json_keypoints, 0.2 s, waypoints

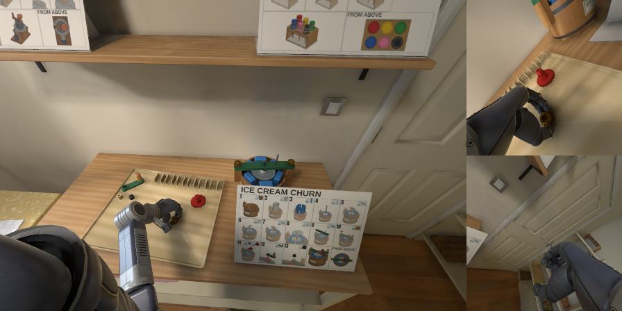R 352 -400 1278, 26 -33 -91, 89 -29 36, 41, tips 15 19 125, 21 75 126, 4 74 125, -12 74 122, -27 77 110. L 402 361 872, 0 0 -100, -99 16 0, 25, tips 15 -25 124, 25 -64 125, 6 -66 125, -10 -40 61, -21 -40 55. Base. Camera 111 22 1597, 69 20 -69, 28 -96 0
{"right": {"points": [320.8, -360.6, 1387.2, 325.4, -391.0, 1267.3, 379.0, -408.7, 1289.1], "thumb": [15.0, 18.9, 124.7], "index": [20.6, 74.7, 125.8], "middle": [4.3, 74.2, 125.5], "ring": [-12.5, 74.4, 121.8], "little": [-27.4, 76.5, 109.6]}, "left": {"points": [401.5, 360.8, 992.4, 379.5, 364.1, 872.4, 424.2, 357.1, 872.5], "thumb": [15.4, -25.0, 124.0], "index": [24.6, -64.2, 125.2], "middle": [6.3, -66.1, 124.8], "ring": [-9.6, -40.2, 60.5], "little": [-20.9, -39.7, 54.7]}, "base": [0.0, 0.0, 0.000]}

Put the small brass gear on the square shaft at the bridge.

{"right": {"points": [321.0, -360.5, 1387.2, 325.4, -390.8, 1267.2, 379.4, -408.6, 1289.2], "thumb": [15.1, 18.2, 124.5], "index": [20.2, 74.4, 125.8], "middle": [4.3, 74.1, 125.5], "ring": [-12.5, 74.6, 121.9], "little": [-27.5, 76.7, 109.6]}, "left": {"points": [401.6, 360.7, 991.9, 387.2, 362.7, 871.8, 417.1, 358.0, 872.0], "thumb": [17.0, -41.8, 119.4], "index": [22.8, -55.3, 122.5], "middle": [6.3, -57.4, 122.0], "ring": [-9.6, -40.2, 58.4], "little": [-20.8, -39.7, 53.2]}, "base": [0.0, -0.1, 0.000]}
